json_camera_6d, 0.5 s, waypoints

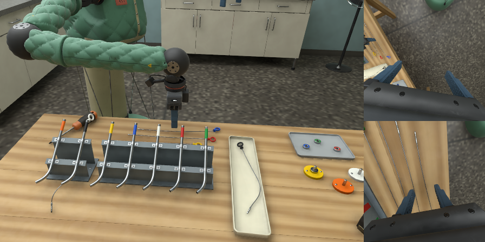R -24 -4 959, -2 84 54, 2 -54 84, 50. L 188 -457 1058, -2 84 54, 62 -42 67, 110. Camera 568, 2 -84 -54
{"right": {"position": [-0.024, -0.004, 0.959], "rotation": [-1.000, -0.027, 0.006, 0.020, -0.544, 0.839], "gripper": 0.050}, "left": {"position": [0.188, -0.457, 1.058], "rotation": [-0.786, -0.351, 0.509, 0.618, -0.416, 0.667], "gripper": 0.110}}

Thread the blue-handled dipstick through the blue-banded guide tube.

{"right": {"position": [-0.024, 0.029, 0.984], "rotation": [-1.000, -0.027, 0.007, 0.020, -0.544, 0.839], "gripper": 0.015}, "left": {"position": [0.188, -0.457, 1.058], "rotation": [-0.786, -0.350, 0.510, 0.618, -0.415, 0.667], "gripper": 0.110}}
